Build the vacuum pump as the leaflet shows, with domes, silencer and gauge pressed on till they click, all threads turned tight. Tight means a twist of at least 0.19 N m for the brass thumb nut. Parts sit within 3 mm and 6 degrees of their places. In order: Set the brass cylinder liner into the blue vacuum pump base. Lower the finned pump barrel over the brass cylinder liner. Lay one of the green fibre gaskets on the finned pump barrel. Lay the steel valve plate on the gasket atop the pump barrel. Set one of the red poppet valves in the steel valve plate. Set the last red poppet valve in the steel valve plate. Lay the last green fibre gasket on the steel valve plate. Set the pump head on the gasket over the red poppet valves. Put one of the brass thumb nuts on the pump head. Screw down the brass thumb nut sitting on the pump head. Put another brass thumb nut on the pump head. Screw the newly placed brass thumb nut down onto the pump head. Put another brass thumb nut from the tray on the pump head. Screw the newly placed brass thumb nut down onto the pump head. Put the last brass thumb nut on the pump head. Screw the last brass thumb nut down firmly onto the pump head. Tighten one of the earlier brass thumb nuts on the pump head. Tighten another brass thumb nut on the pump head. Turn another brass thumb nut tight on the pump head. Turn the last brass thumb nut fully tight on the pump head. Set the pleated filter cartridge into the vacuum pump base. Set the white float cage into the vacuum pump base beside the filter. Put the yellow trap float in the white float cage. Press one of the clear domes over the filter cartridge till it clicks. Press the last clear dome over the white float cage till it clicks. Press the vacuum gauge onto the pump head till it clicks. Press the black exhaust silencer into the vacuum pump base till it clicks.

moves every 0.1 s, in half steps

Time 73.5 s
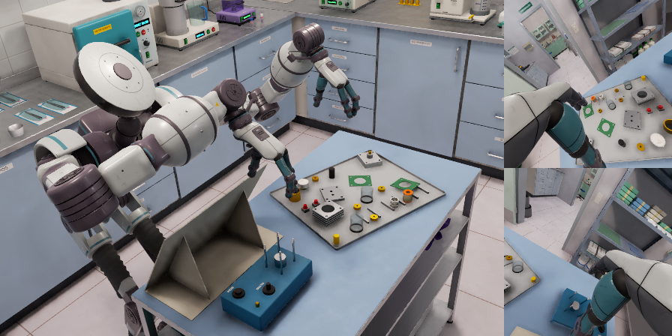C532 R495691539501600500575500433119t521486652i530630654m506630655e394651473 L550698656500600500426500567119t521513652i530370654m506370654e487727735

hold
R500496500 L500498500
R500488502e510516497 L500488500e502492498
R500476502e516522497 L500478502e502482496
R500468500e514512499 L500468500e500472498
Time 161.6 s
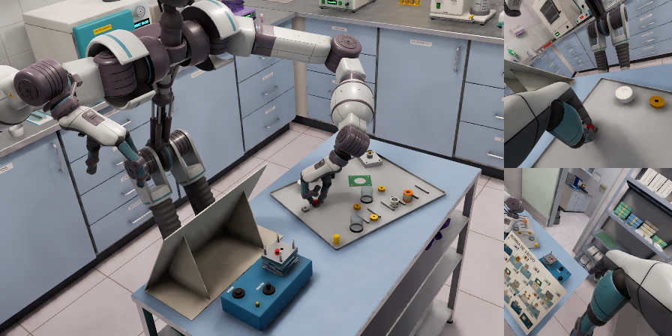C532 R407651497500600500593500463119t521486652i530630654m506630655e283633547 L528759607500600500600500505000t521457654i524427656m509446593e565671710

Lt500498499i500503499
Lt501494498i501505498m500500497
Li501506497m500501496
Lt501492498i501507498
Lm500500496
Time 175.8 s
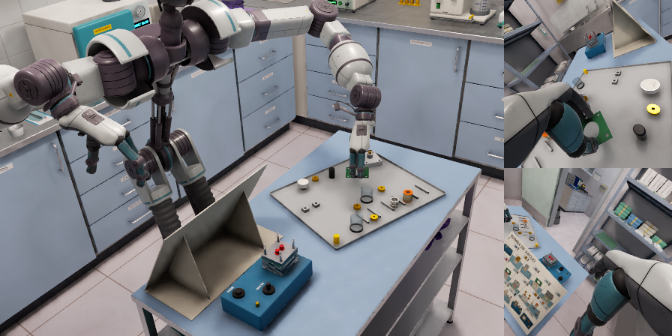C532 R407651497501600500593500463119t521486652i530630654m506630655e283632547 L567748633500600500522500598046t521476654i533412655m509408654e551652760

L455466427500538502500
L453476427502538502500e537514428
L453478427502538500500e537510422
L453478429500538500500
L453480429500536502500
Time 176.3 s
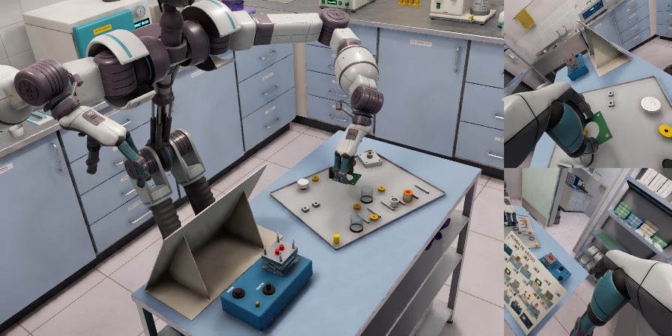C532 R407651497500600500593500463119t521486652i530630654m506630655e283633547 L554740614500600500555500584046t521476654i533412655m509408654e561656742

L453482429500536502500
L453482429500536500500
L455482429500538500500e523508405
L453480429500538500500e519504399
L453480429500536500500e515508399
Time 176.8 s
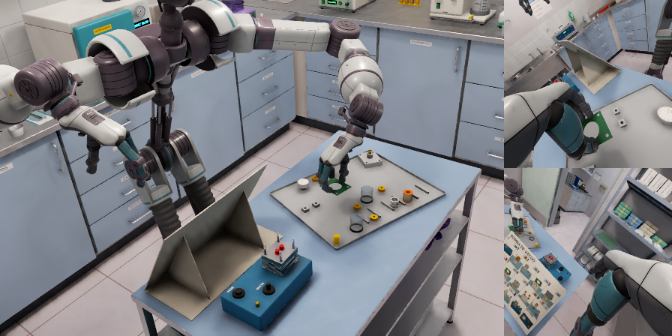C532 R407651497500600500593500463119t521486652i530630654m506630655e283632547 L541735594500600500580500560046t521476654i533412655m509408654e567660717

L453484429500536500500e511510397
L453482429500538500500e505508392
L453480427500538500500e500504390
L453480429500536500500e496502389
L453482429502536500500e490502389
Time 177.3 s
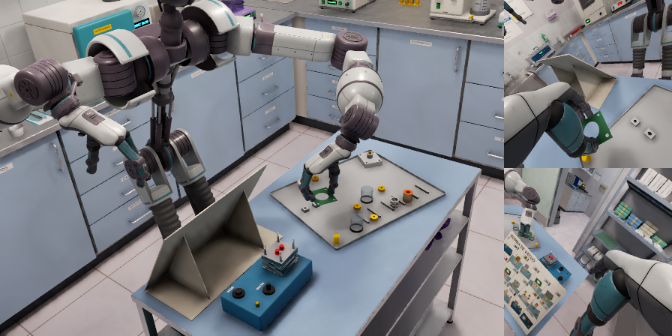C532 R407651497500600500593500463119t521486652i530630654m506630655e283633547 L528730575500600500596500528046t521476654i533412655m509408654e568661688

L453480429500536500500e484498389
L453480429500538500500e480496388
L453484429500538498500e474496388
L453482429500536498500e468494388
L453480429500536500500e461490391
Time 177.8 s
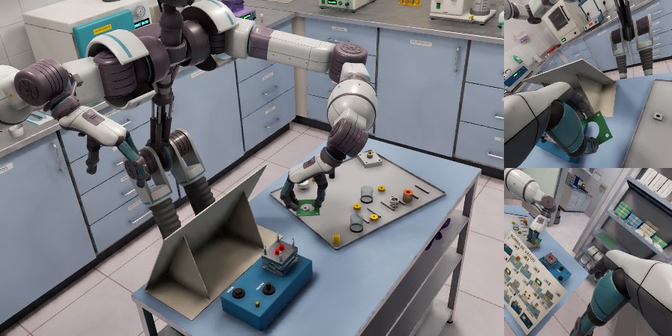C532 R407651497500600500593500463119t521486652i530630654m506630655e283633547 L516725555500600500600500493046t521476654i533412655m509408654e562661657

L453484429500536500500e455492391
L453486429500538500500e447490390
L453488429500538498500e441488392
L451494428500536498500e435490395
L453500431500536498500e429492401
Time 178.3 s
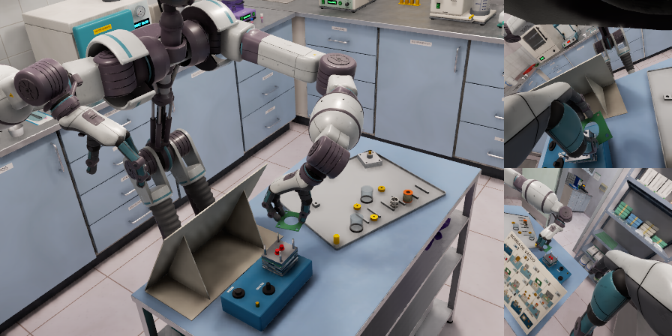C532 R407651497500600500593500463119t521486652i530630654m506630655e283633547 L503722536499600501591501459046t521476654i533412655m509408654e547658628

L456500433500536498500e424490407
L462504443498530498500e431492423
L471510458498520500500e446496444
L486508475498512500500e466498468
L497508492
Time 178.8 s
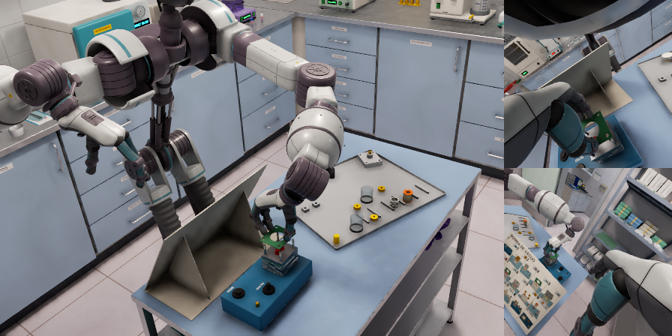C532 R407651497500600500593500463119t521486652i530630654m506630655e283632547 L494723523499600501579501438046t521476654i533412655m509408654e530657610

L502508500
L502504502500500498500
L500502500
hold
hold
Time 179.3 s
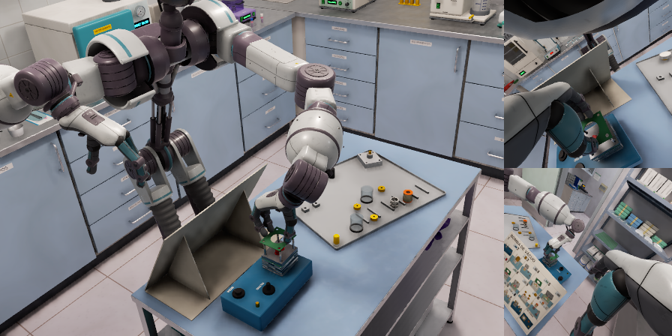C532 R407651497500600500593500463119t521486652i530630654m506630655e283632548 L494724523500600501579500438046t521476654i533412655m509408654e530657609

hold
hold
hold
hold
L500498500
hold
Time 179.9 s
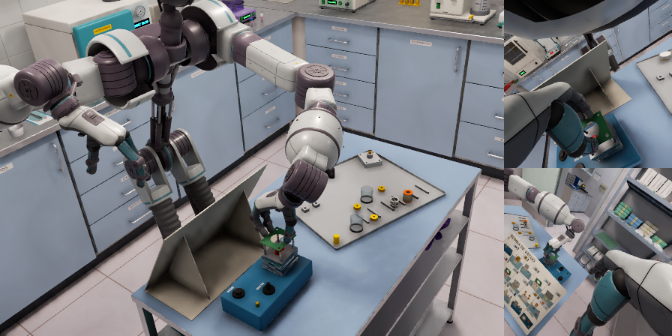C532 R407651497500600500593500463119t521486652i530630654m506630655e283632548 L494724523500600501579500438046t521476654i533412655m509408654e530657609

hold
hold
L502502500
L502506498500498500500
L502508498500496498500
L500510498
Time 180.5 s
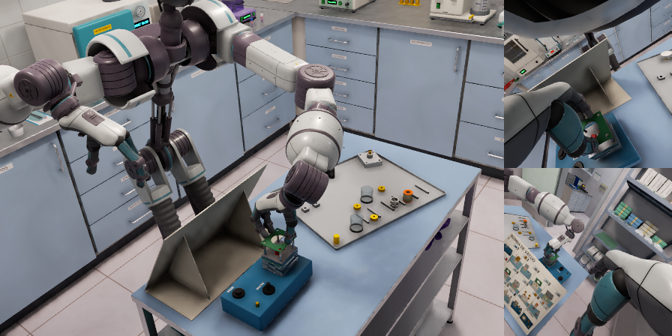C532 R407651497500600500593500463119t521486652i530630654m506630655e283632548 L494725522501600501580500439046t521476654i533412655m509408654e530658609

L500510500
L500510500
L500510500
L500510500
L500510500
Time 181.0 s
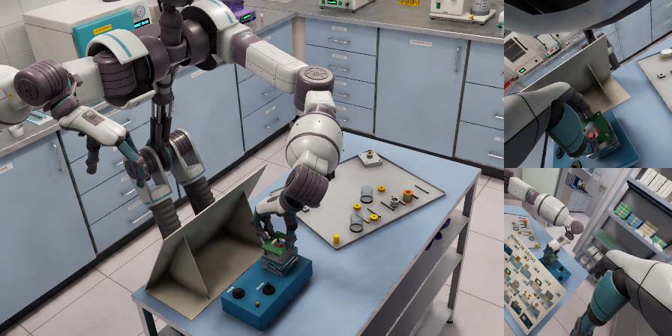C532 R407651497500600500593500463119t521486652i530630654m506630655e283632548 L494728522501600501580499440046t521476654i533412655m509408654e530659609

L500510500
L500512500
L500512500
L500510500
L500510500
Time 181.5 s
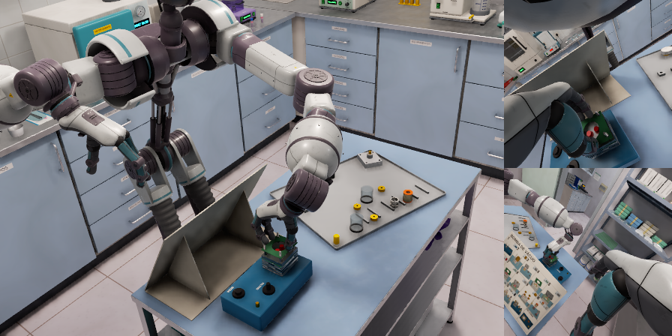C532 R407651497500600500593500463119t521486652i530630654m506630655e283632548 L494731522501600501580500439046t521476654i533412655m509408654e529661609

L500510500
L500510500
L500510500
L500510500
L500510500
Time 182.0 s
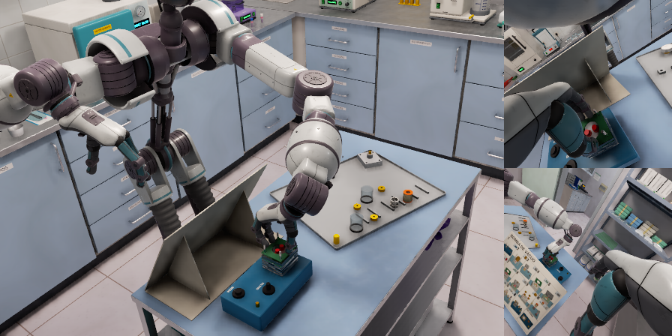C532 R407651497500600500593500463119t521486652i530630654m506630655e283632548 L494733522501600501580500439046t521476654i533412655m509408654e528663609

L500510500e500498498
L500508500
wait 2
Lt501493499i500503499m500502499
Lt501501500i500495500m500496500
Lt501510500i500486500m500489500
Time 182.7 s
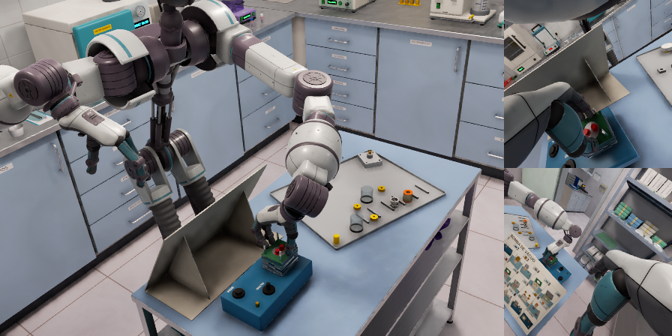C532 R407651497500600500593500463119t521486652i530630654m506630655e283633547 L494735522501600501580500439046t521476653i533411655m509407654e528663609

Lt501513500i500484500m500487500
Lt500512500i500488500
hold
hold
L500496500
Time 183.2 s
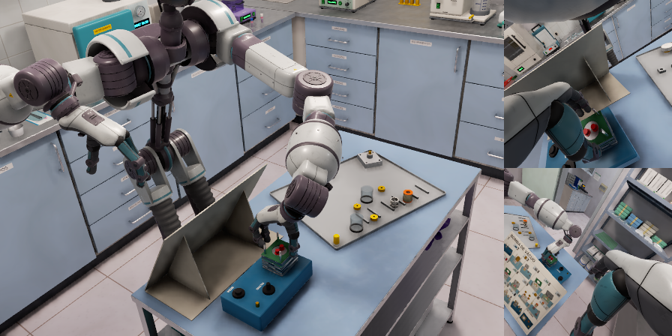C532 R407651497500600500593500463119t521486652i530630654m506630655e283633548 L494735522501600501580499439074t521489654i533395655m509395654e528663609

L500476500
L502452502
L513434515500498500500
L528430532502494500500e544464533
L550458554502490500500e562476558
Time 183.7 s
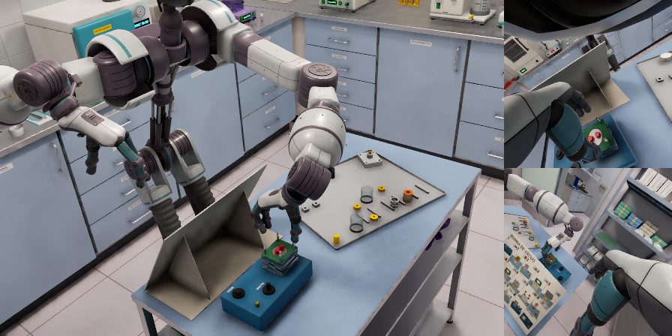C532 R407651497501600500593500463119t521486652i530630654m506630655e283633548 L497722525502600501581499441074t521489654i533395655m509395654e534657613

L567490573500488502500e573498581
L574514583500486502500e574512593
L575512581500484502500e568508595
L570516583502484502500e560510594
L566516583502484502500e554510596
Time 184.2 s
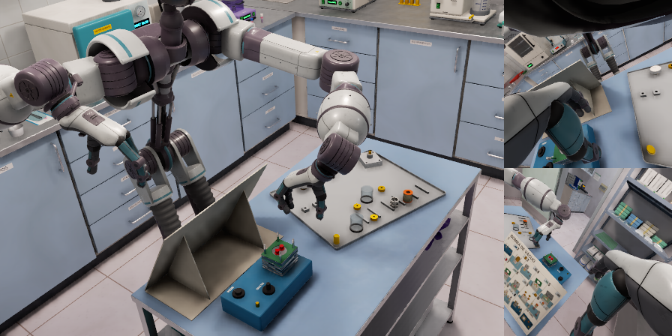C532 R407651497501600500593500463119t521486652i530630654m506630655e283633548 L516723547501600501588499452074t521489654i533395655m509395654e553657637

L566514583500486500500e549506598
L566516585500486500500e543506599
L566516587500484500500e537506599
L564516587502484502500e531504600
L562516588502486502500e527504600
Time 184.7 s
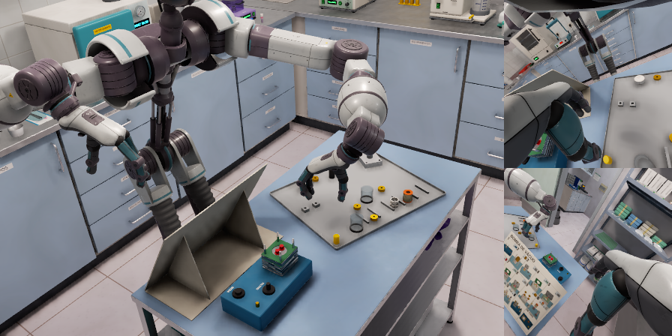C532 R407651497501600500593499463119t521486652i530630654m506630655e283633548 L534727570501600500594499466074t521489654i533395655m509395654e564659665

L560518588500486500500e523502600
L560514588500484500500e517500601
L558514590500484500500e513498599
L556516592502486500500e509498599
L554518594502486500500e503500596
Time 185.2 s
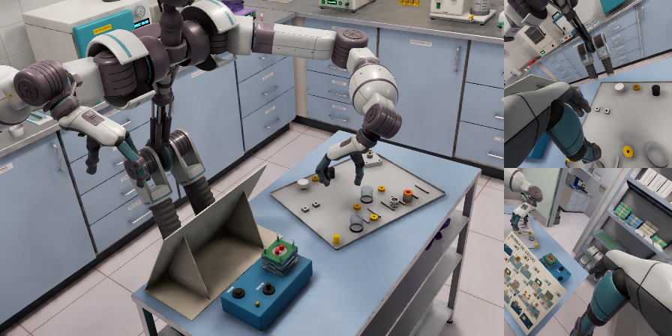C532 R407651497501600500593500463119t521486652i530630654m506630655e283633548 L550731594501600500598499479074t521489654i533395655m509395654e569659692

L554514592500484500500e499496596
L554516594500484500500e495494596
L550518596500486502500e492494592
L550516596500486502500e488492589
L550516596500484500500e484492587
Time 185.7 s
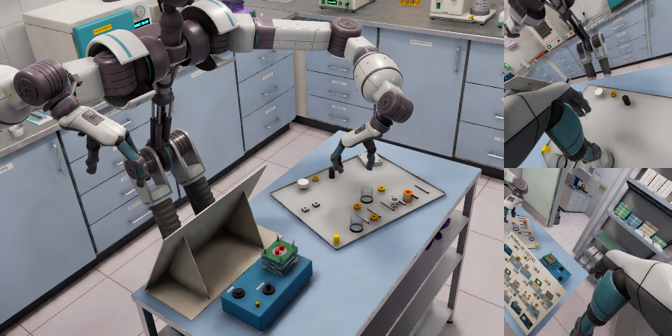C532 R407651497501600500593499463119t521486652i530630654m506630655e283633548 L562735617500600500600500492074t521489654i533395655m509395654e567657719

L547516597502484500500e482492585
L545514597502486500500e480490581
L543518597500486500500e477490579
L541516597500484500500e475486576
L539516599500484500500
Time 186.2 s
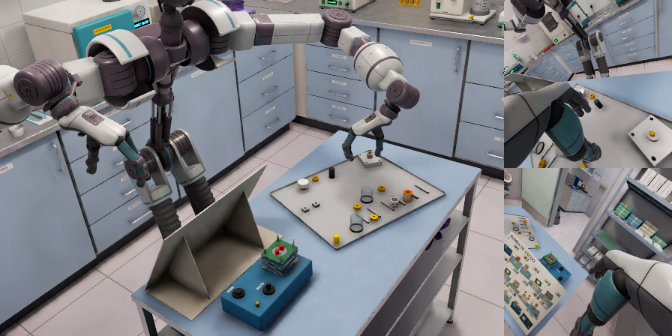C532 R407651497501600500593499463119t521486652i530630654m506630655e283633548 L576740646500600500600500508074t521489654i533395655m509395654e561654741

L537520601500486500500
L539520597500486500500
L534536585502488500500
L525550568502490500500
L515552539
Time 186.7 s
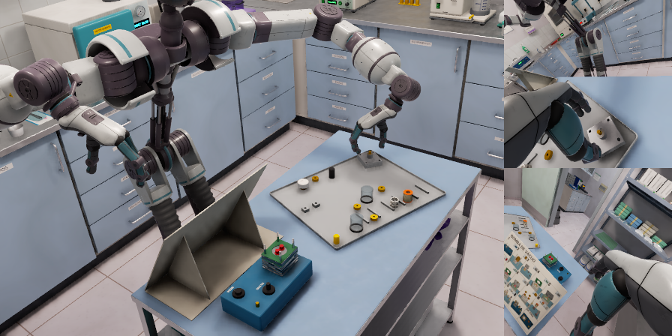C532 R407651497501600500593500463119t521486652i530630654m506630655e283633548 L585749671499600500598501520074t521489654i533395655m509395654e554654755

L505544512500498498500e502504494
L500526500
hold
hold
hold
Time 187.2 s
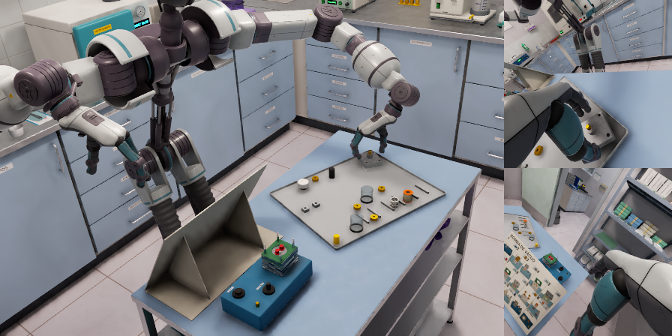C532 R407651497500600500593500463119t521486652i530630654m506630655e283633547 L586755672500600500598500521074t521489654i533395655m509395654e554654755

L500512500
L500526500
L498530500
L500524500
L500512500
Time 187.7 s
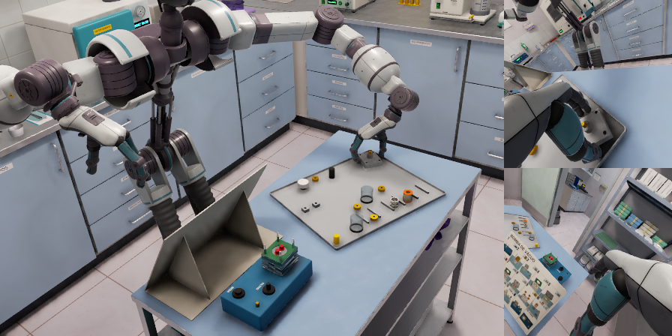C532 R407651497500600500593500463119t521486652i530630654m506630655e283633547 L586760672500600500598500521074t521489654i533395655m509395654e555656753

L500504500
hold
hold
Lt500498500i500501500m500502500
Lt500495500i500504500m500505500
hold
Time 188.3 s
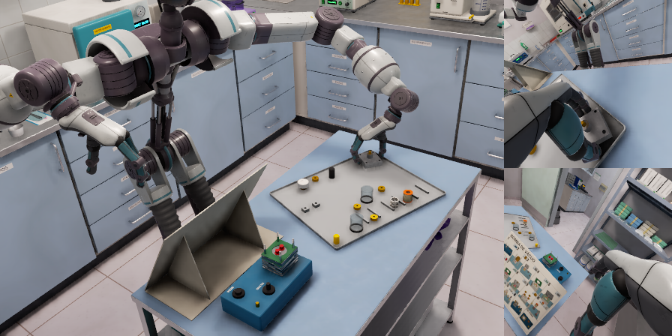C532 R407651497500600500593500463119t521486652i530630654m506630655e283633547 L586761672500600500598500521069t521487654i533397655m509398654e555656753

Lt500496500i500504500m500505500
Lt500501500i500505500m500505500
Li500505500m499500500
Lt500497500i500501500m500501500
Lt501485499i500503499m500504499
Lt501476497i499508499m500510498
Lt501476497i499510499m499511498
Lt501476496i499513498m499514497
hold
L500496500
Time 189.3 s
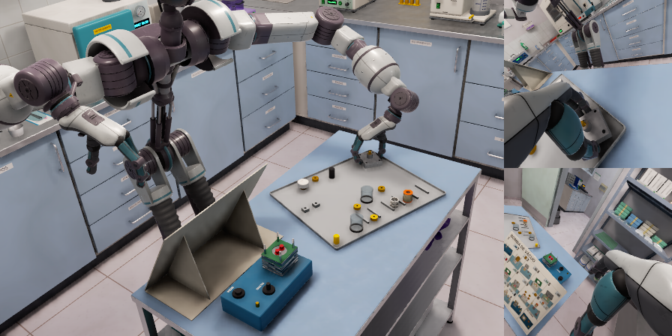C532 R407651497500600500593500463119t521486652i530630654m506630655e283633547 L586761672500600500598500521062t521484653i533401654m509401654e555657753

L498476498t502475497
L495454490
L478444466500504500500
L462446439502510500500
L451458418502514500500e521500461
